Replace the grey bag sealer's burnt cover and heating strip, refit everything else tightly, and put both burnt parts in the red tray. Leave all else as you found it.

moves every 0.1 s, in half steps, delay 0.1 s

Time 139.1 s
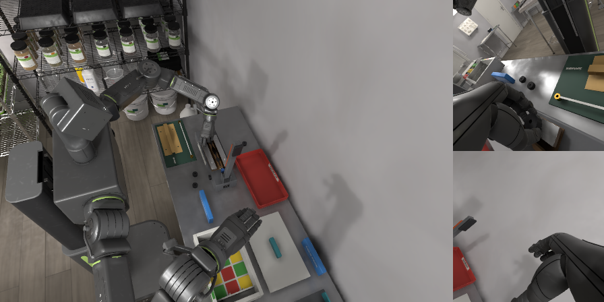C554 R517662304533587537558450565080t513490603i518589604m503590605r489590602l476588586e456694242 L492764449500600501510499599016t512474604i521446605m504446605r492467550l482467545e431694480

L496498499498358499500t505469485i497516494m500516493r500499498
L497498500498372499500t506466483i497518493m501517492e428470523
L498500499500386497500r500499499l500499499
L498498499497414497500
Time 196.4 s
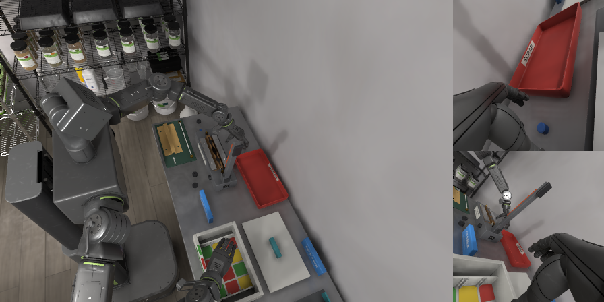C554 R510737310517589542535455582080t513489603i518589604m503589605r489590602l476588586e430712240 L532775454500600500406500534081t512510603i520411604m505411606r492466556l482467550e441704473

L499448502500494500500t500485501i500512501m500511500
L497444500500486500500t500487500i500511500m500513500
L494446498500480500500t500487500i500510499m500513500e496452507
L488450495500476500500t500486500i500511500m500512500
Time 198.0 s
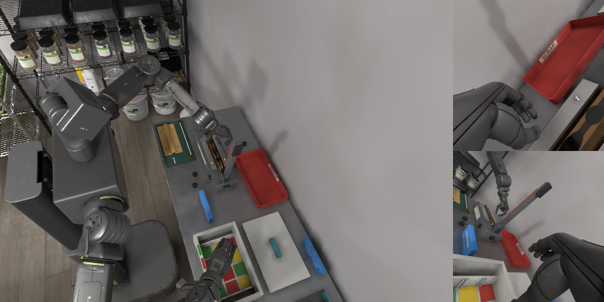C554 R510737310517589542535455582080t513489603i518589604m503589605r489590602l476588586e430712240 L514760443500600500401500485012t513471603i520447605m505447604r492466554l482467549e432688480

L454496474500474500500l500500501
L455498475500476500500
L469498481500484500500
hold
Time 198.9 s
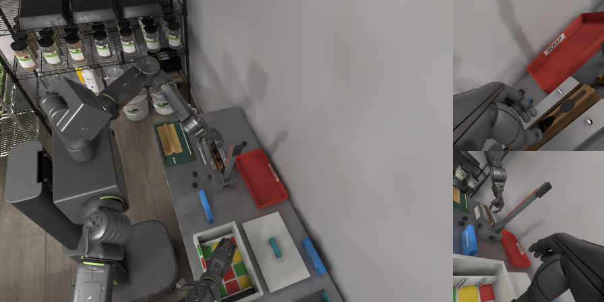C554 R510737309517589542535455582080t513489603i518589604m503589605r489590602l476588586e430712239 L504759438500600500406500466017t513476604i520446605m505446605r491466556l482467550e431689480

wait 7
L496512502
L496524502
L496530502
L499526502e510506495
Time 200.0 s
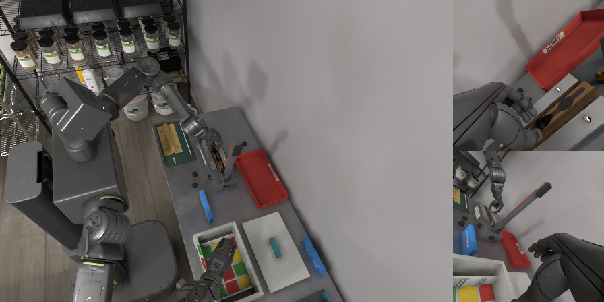C554 R510737309517589542535455582080t513489603i518589604m503589605r489590602l476588586e430712240 L504762438500600500406500466017t513476604i520446605m505446605r491466556l482467550e431690480

Re502502501 L497524500e507506495
L498522499
L497522500
L497520500499498502500t500499500
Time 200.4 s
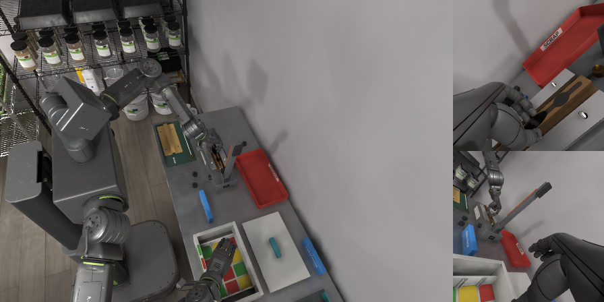C554 R510737309517589542535455582080t513489603i518589604m503589605r489590602l476588586e430712240 L504766438500600500406500466016t513475604i520446605m505446605r491466556l482467550e432692480

Lt501489497i499505499m500504499r500500499l500500499
L497518503t503477491i498511496m500510496r500500497l500500498
L497516503499500502500t505468484i498517493m499515494l501500498
Lm499513495l501500498
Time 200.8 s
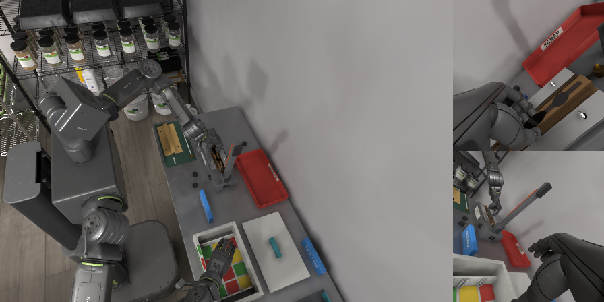C554 R510737309517589542535455582080t513489603i518589604m503589605r489590602l476588586e430712240 L504766438500600500406500466013t512473604i519448605m505448603r491467554l482467549e433692479

Li498515494r500500498l501499498
Lr500500498
Lt505468483r500500498l500500498
hold
Lr500500498l500500498
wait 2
L497510503r500499498l500499498
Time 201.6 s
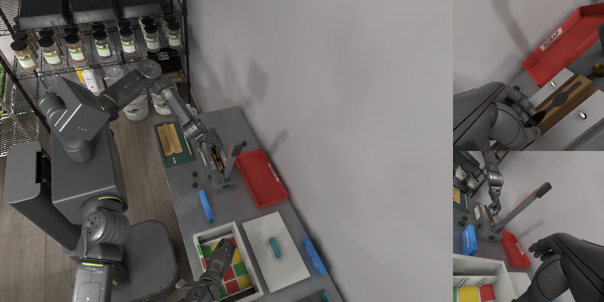C554 R510737309517589542535455582080t513489603i518589604m503589605r489590602l476588586e430712240 L504766438501600500406501466012t512473604i520448604m505448603r492467550l482467545e433693479

L497506503
L497502503
L497500503
L497496503
L497492503r500499499l500499500
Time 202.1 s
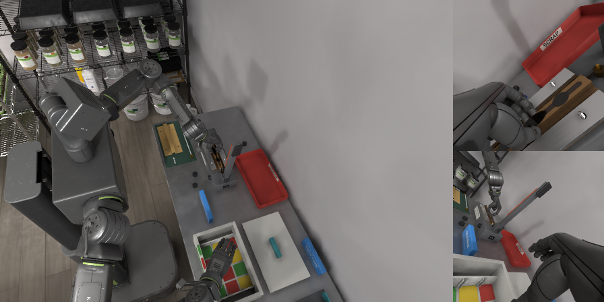C554 R510737309517589542535455582080t513489603i518589604m503589605r489590602l476588586e430712240 L504766438500600500406500466012t513473604i520448605m505448604r492466548l482466543e433692479

L497488503
L499486502
L497484500
L497484500
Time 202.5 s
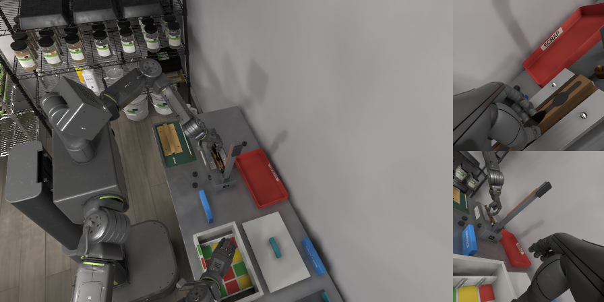C554 R510737310517589541535455582080t513489603i518589604m503589605r489590602l476588586e430712240 L504765438499600500406499466012t513472603i520448605m504447604r492465547l481465543e432692480

hold
hold
Lt504470484i497517493m500515493r500499500
L497496500
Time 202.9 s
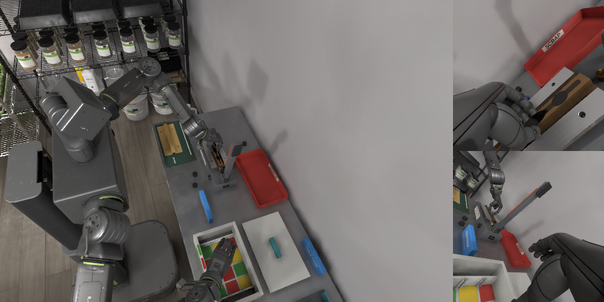C554 R510737310517589542535455582080t513489603i518589604m503589605r489590602l476588586e430712240 L504763438500600500406499466012t513472603i520448605m504447604r492465547l481465543e432691480

hold
hold
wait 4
L497494500
L497488500
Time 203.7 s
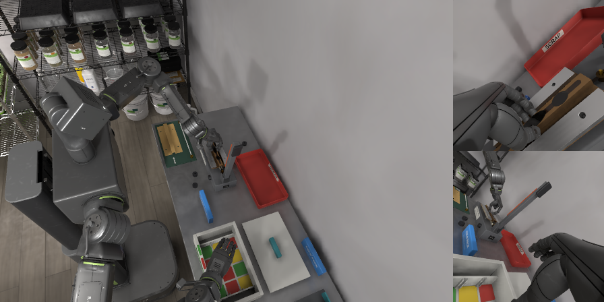C554 R510737310517589541535455582080t513489603i518589604m503589605r489590602l476588586e430712240 L504763438500600500406499466012t512472603i520448605m505447604r492464547l482465543e432691480

L497482500
L497476500
L499470502
L500466506
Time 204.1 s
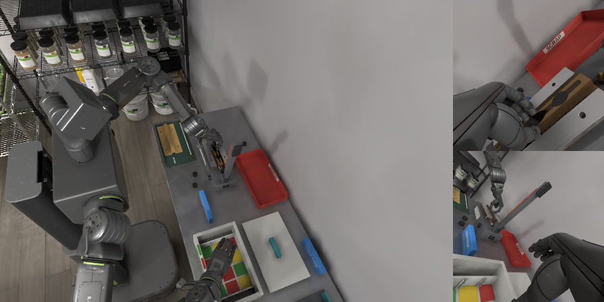C554 R510737310517589542535455582080t513489603i518589604m503589605r489590602l476588586e430712240 L504761438499600500406499466012t512472603i520448605m505447604r492464547l482465543e431690480

L507470529e484480507
L512476554e479484509
L516486580502500501500e474492512
L519496589e474494512
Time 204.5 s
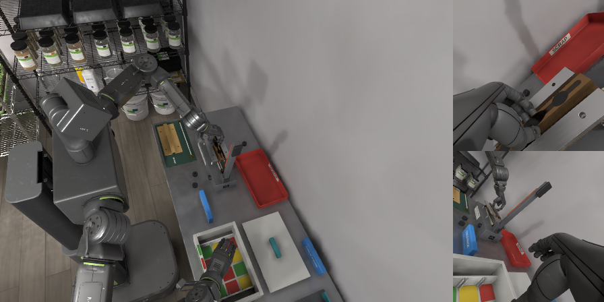C554 R510737309517589542535455582080t513489603i518589604m503589605r489590602l476588586e430712240 L506756443499600500406499466012t512472603i520448605m505447604r492464547l482465543e429687481

L522504595503500500500
L522506595
L522506595
L520506593503500500500
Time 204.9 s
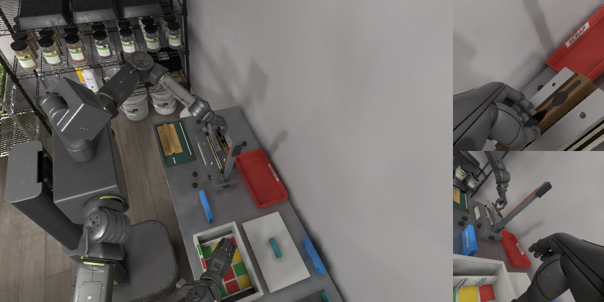C554 R510737310517589541535455582080t513489603i518589604m503589605r489590602l476588586e430712240 L510757459499600501406499466012t512472603i520448605m505447604r492464547l482465543e425687483

L520506593
L522506595
L522506595e507506498
L522508592503500500500e515504494
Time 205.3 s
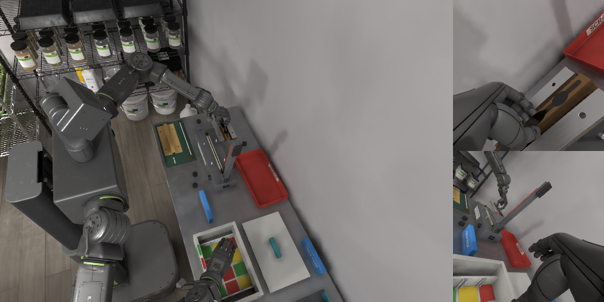C554 R510737310517589541535455582080t513489603i518589604m503589605r489590602l476588586e430712240 L514758475499600501406499466012t512472603i520448605m505447604r492464547l482465543e423688484

L522510592
L518516586
L514538564
L509562539503498500500
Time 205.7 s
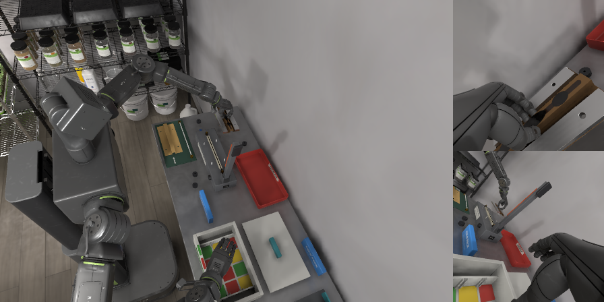C554 R510737310517589541535455582080t513489603i518589604m503589605r489590602l476588586e430712240 L518761490498600502406499466012t512472603i520448605m505447604r492464547l482465543e425690483

L501584517
R498500499 L499588504
L497578500
L497562497e522532487
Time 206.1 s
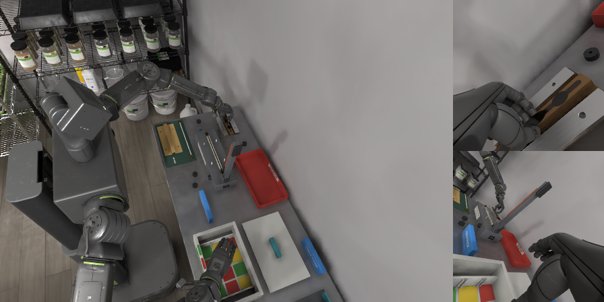C554 R510737310517589541535455582080t513489603i518589604m503589605r489590602l476588586e430712240 L519774494498600503406499465012t512472603i520448605m505447605r492464547l482465543e429697481

L497536497e516514490
L497518497t504476490i497513495m500512495e511506493
L498504499497500497500t501492498i499505499m500504499
L497502500493500496500t500501500i500499500m500499500
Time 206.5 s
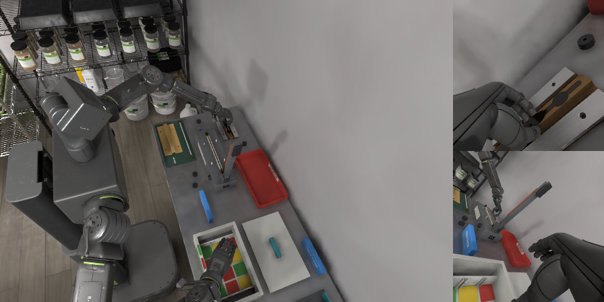C554 R510737310517589541535455582080t513489603i518589604m503589605r489590602l476588586e430712240 L519781493498600503406500465012t513473604i520448605m505447604r492464547l482465543e432700480

L494502500i501499500
L494504500t500499499
L496504499t500499499m500499500
L496504499t500503500i500497500m500496501
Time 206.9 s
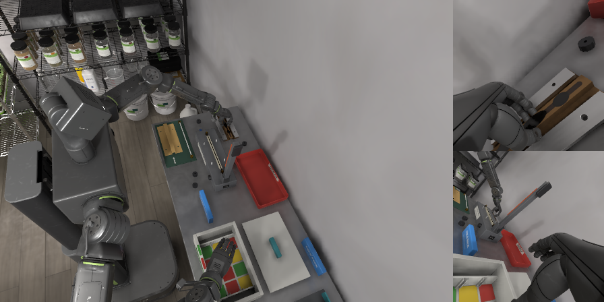C554 R510737309517589542535455582080t513489603i518589604m503589605r489590602l476588586e430712240 L519781493500600500406500465016t512474604i520446605m505446604r492464547l482465543e431701480

Lt500504500i500495500m499494501
Lt500504500i500495500m499493501
Lt500504500i500496500
Li500497500m500495501
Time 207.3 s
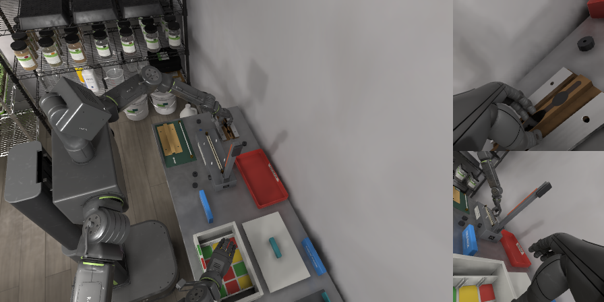C554 R510737309517589542535455582080t513489603i518589604m503589605r489590602l476588586e430712240 L518781493500600500406500465023t512477603i520442605m505443604r492464547l482465543e431701480

L498502499499502502500i500499500
L498498499m500496501
L498476499i500501500
L497452500500500500500i500502500
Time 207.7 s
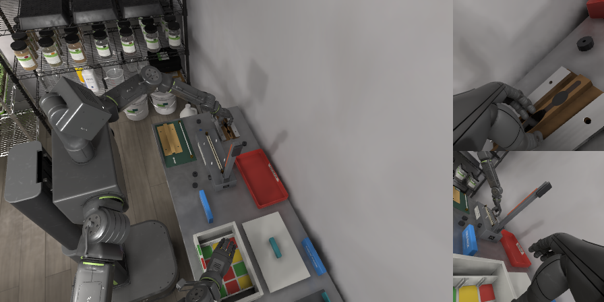C554 R510737309517589541535455582080t513489603i518589604m503589605r489590602l476588586e430712240 L518781493500600500406500466027t512479603i520440605m505440605r492464547l482465543e431701480

L497450500m500501500r500501501l500501501
Lt500500501m501503500r500501504l500500502
Lr500501503l500501503
L498498499i500499500r500501506
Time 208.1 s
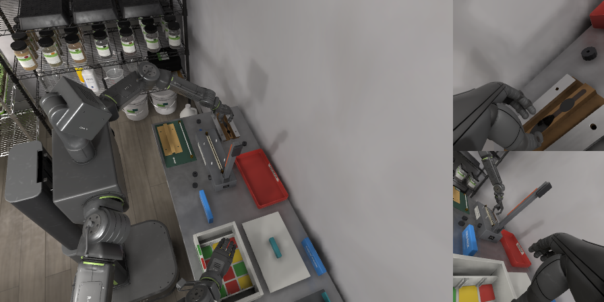C554 R510737309517589542535455582080t513489603i518589604m503589605r489590602l476588586e430712240 L518775493500600500406500466026t512480604i520442605m505440605r492465550l481465544e429698482

Lm500501500l501502504
hold
Lr500500502
Ll500500502
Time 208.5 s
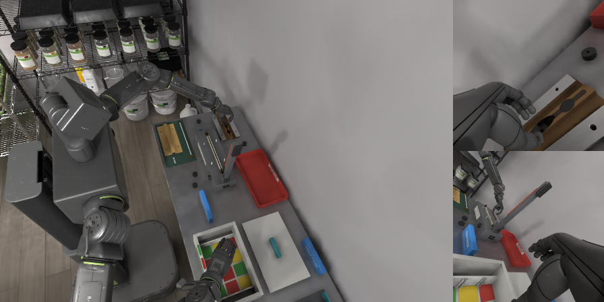C554 R510737310517589541535455582080t513489603i518589604m503589605r489590602l476588586e430712240 L518775493500600500406500466026t512480604i520441605m505441605r492466555l482467549e429698481

hold
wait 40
Lt500505501i499494502m500505497
Lt500515502i497483502m499517486
Lt500524500i495475500m499521471
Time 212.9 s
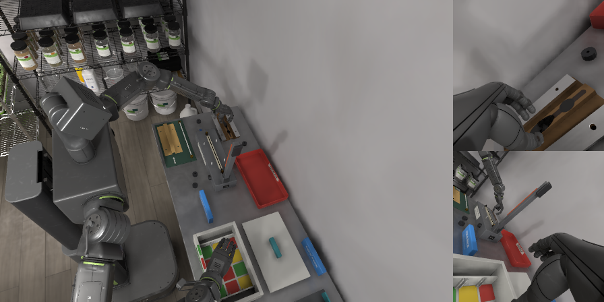C554 R510737310517589541535455582080t513489603i518589604m503589605r489590602l476588586e430712240 L518775493500600500406500466029t512482605i520437606m505445603r492466555l482467550e429698481

Lt501525498i494477497m500515464
Lm501506476
Lm501500487
Lt500503499i499498499m500500495
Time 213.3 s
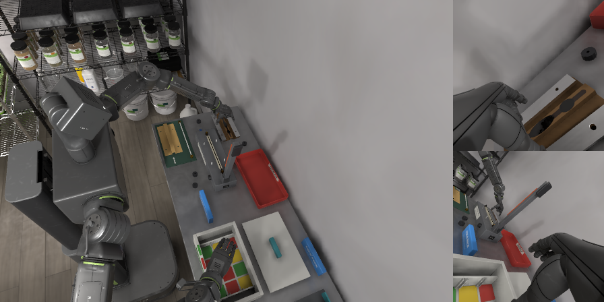C554 R510737310517589541535455582080t513489603i518589604m503589605r489590602l476588586e430712240 L518775493500600500406500466058t513508604i514412604m505464566r492466555l482467550e429698481

Lm500500497
hold
hold
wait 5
L497474500t500495501i500502500
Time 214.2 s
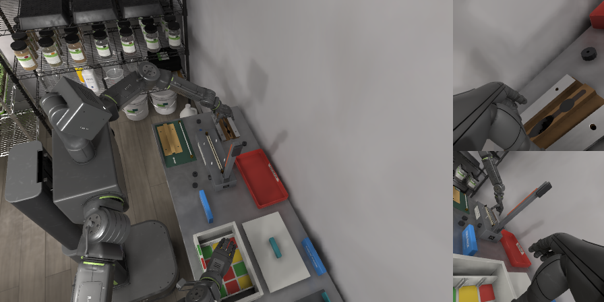C554 R510737310517589541535455582080t513489603i518589604m503589605r489590602l476588586e430712240 L518775493500600500406500466059t513510603i513413605m505464563r492466555l482467550e429698481

L497452497500498500500t500491499i499507499
L496434492t500487494i500512491
L493432481500496500500t500487488i500510490e486464507
L490442465t500489488i500510487e486466507
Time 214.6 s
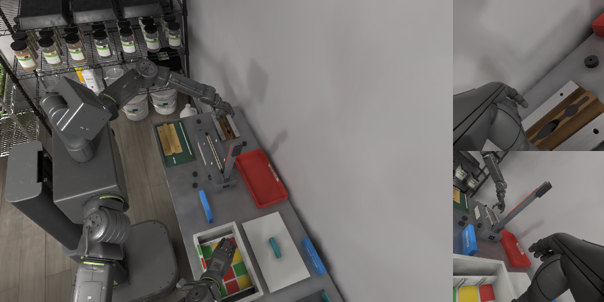C554 R510737310517589541535455582080t513489603i518589604m503589605r489590602l476588586e430712240 L518767493500600500406500465041t513498601i513425601m505464563r492466555l482467550e427695482

L486454451500496500500t500489492i500510493e485468506
L482470440500496500500t501489496i501510496
L480482434500496500500t501490499i501510500
L480490431t501490500i501512500
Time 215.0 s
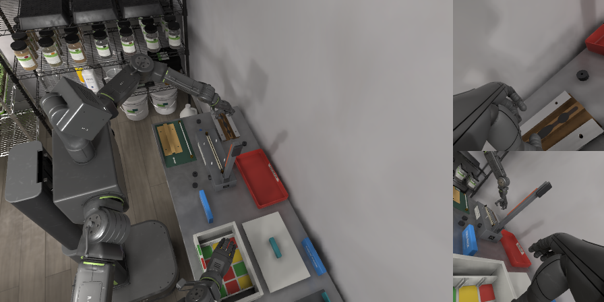C554 R510737310517589541535455582080t513489603i518589604m503589605r489590602l476588586e430712240 L516760485500600500407500463022t514484591i514437591m505464563r492466555l482467550e424690484

L480492431500496500500i502512500
L481492429i501506500
L481492429499496502500t501495500i501505500
L481492429497496500500t500494500i500504500e510488495
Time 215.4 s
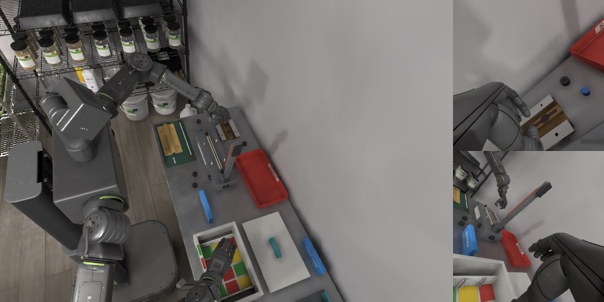C554 R510737310517589541535455582080t513489603i518589604m503589605r489590602l476588586e430712240 L513759473500600501408500461007t514476591i515448592m505464562r492466555l482467550e423689484

L480492431t500500499i500503499e514490493
L480492431500496500500t500496496i501509495m500500498r500500498l500500499
L480492431500496500500t500499500i500501500m500499500r499500500l501500500
L480492431t500498501i500499501
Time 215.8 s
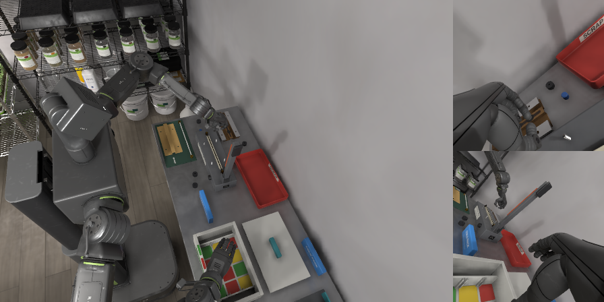C554 R510737309517589541535455582080t513489603i518589604m503589605r489590602l476588586e430712240 L510758461500600500409500459000t515471589i516455589m505464561r492466555l482467550e424687483

L480494431499496502500t500500501i500499501m500500501r500500501
L480492431t501493496i501507496m500500499r500500499l500500499
L480494431500496500500t500498500i500499500m500501500r501500500l499500500
L480502431500496500500l500500501
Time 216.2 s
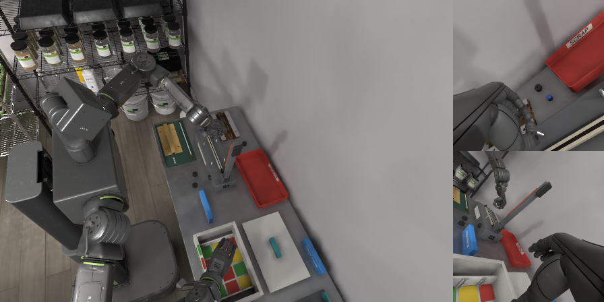C554 R510737309517589541535455582080t513489603i518589604m503589605r489590602l476588586e430712240 L507756449500600500410500457000t515468589i516457589m505463561r492466555l482467550e427687482

L481514436m500500501r500500501l500500501e534504482
L485530450e534508482
L490542468500498500500e529518485
L493534484
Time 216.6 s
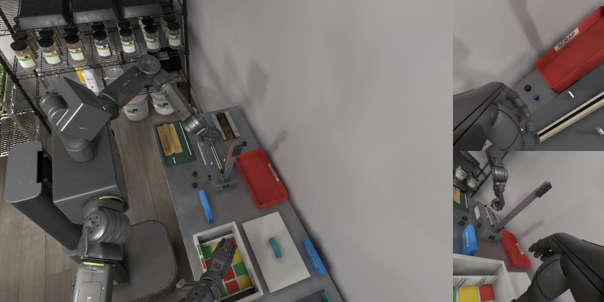C554 R510737309517589542535455582080t513489603i518589604m503589605r489590602l476588586e430712240 L505759439500600500411500455000t515469590i516452591m505464562r492466556l482467551e432687479

hold
hold
hold
hold
hold
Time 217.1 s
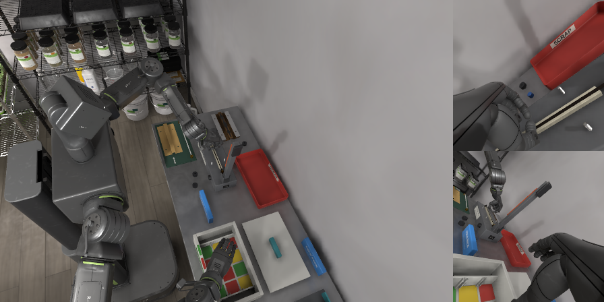C554 R510737309517589542535455582080t513489603i518589604m503589605r489590602l476588586e430711240 L504763438500600500411500455000t515469590i516452591m505464562r492466556l482467551e434690478

L499500502
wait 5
L497514500
L497528500498502499500
L497534500
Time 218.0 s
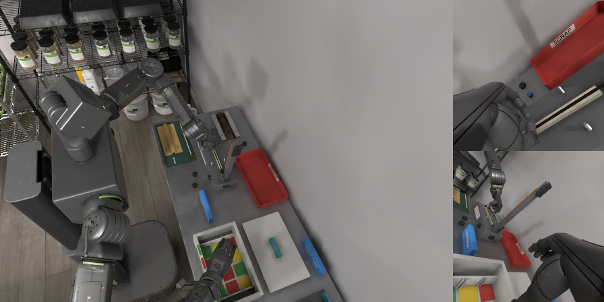C554 R510737309517589542535455582080t513489603i518589604m503589605r489590602l476588586e430711240 L504764438500600500411500455000t515469590i516452591m505464562r492466556l482467551e435690478

L497530500
L497520500
hold
hold
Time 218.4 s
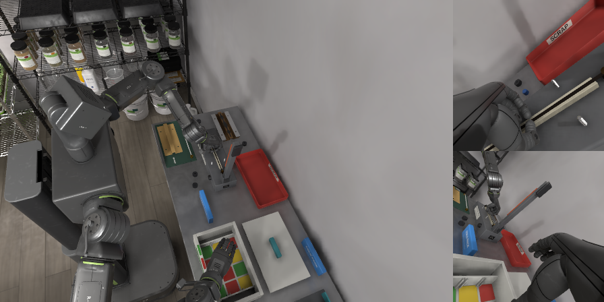C554 R510737309517589542535455582080t513489603i518589604m503589605r489590602l476588586e430711240 L504768438500600500411500455000t515469590i516452591m505464562r492466556l482467551e435693478

Lt500501501i499499502
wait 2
Lt500501501
hold
Lt500498501i500501502
Lt500496501i500504501
Lt500496500
Lt500501500i500500501
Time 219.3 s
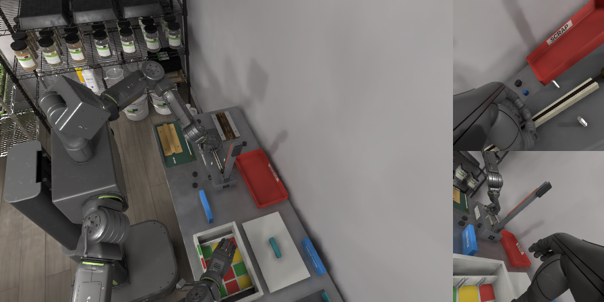C554 R510737309517589542535455582080t513489603i518589604m503589605r489590602l476588586e430711240 L504768438500600500411500455000t514467590i516454591m505464562r492466556l482467551e435693478

Lt501498498i501502498m500500499r500500499l500500499
Lt501495497i501504497m500500497r500500497l501500498
hold
Lm500500497l501500498
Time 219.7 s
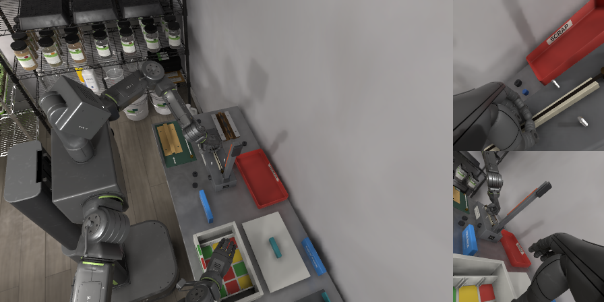C554 R510737309517589542535455582080t513489603i518589604m503589605r489590602l476588586e430711240 L504768438500600499411500455000t515467590i516454591m505463560r492466554l482467549e435693478

L497502500m500500497r500500498l501500498
Lr500500498
L496500502m500500497r500500498l500500498
L496498502
L496496502m500500497r500500498l500500498
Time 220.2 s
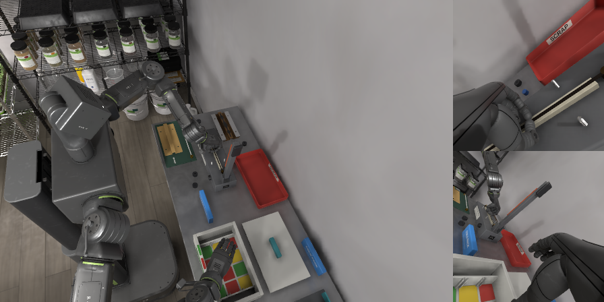C554 R510737309517589542535455582080t513489603i518589604m503589605r489590602l476588586e430711240 L504768438500600499410500455000t514467590i516454591m505463557r492466551l483467547e435693478

L497494500
L497492500
Lm500499499r500499498l500499498
hold
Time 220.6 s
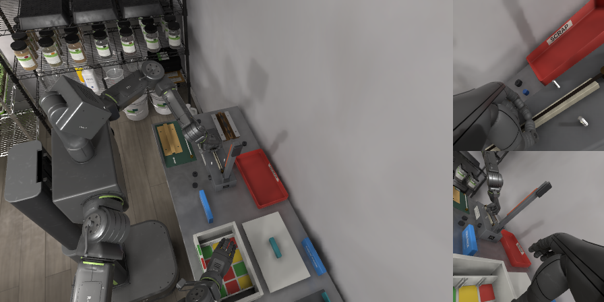C554 R510737309517589542535455582080t513489603i518589604m503589605r489590602l476588586e430711240 L504768438500600500411500455000t514467590i516454591m505463554r492466549l482467545e435693478

L499498502
hold
Li501505498m500500499r499499499l500499499
hold
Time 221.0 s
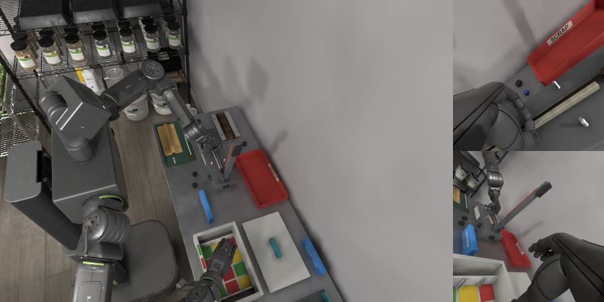C554 R510737309517589542535455582080t513489603i518589604m503589605r489590602l476588586e430711240 L504767438500600500410500455000t514467590i516454591m505462553r492466548l482466543e435693478

L497498500
L497496500i500503498r500499500
L497494500t501496498m500500501l500500501
L497492500
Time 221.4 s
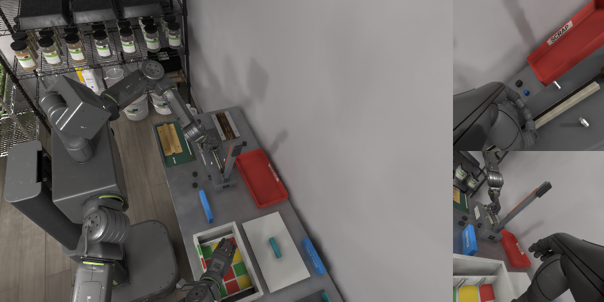C554 R510737309517589542535455582080t513489603i518589604m503589605r489590602l476588586e430711240 L504767438500600500411500455000t515467590i516455591m505462552r491465547l482465543e435693478

L497490500t501497498m500500502r500500501
L499490502i501503499l501500501
L499490502r500501501
L499492502i500502499m500500501r500500501
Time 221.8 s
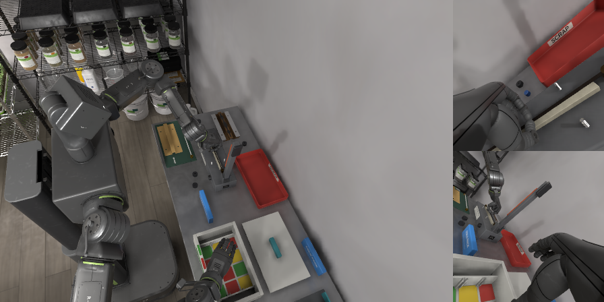C554 R510737309517589542535455582080t513489603i518589604m503589605r489590602l476588586e430711240 L504766438500600500410500455000t514467590i516455591m505463554r491464548l482465544e434692478

L497492500r500500501l500501501
L497492500m500500501
hold
L497494500
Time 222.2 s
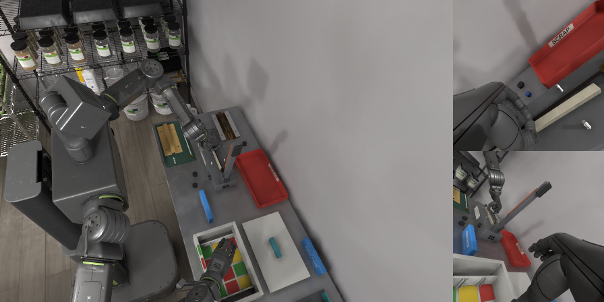C554 R510737309517589542535455582080t513489603i518589604m503589605r489590602l476588586e430711240 L504765438500600500410500455000t515467590i516454592m505463555r492465549l482466545e434692479

L497494500r500500501
L497494500m500500501
L499494502
L499494502
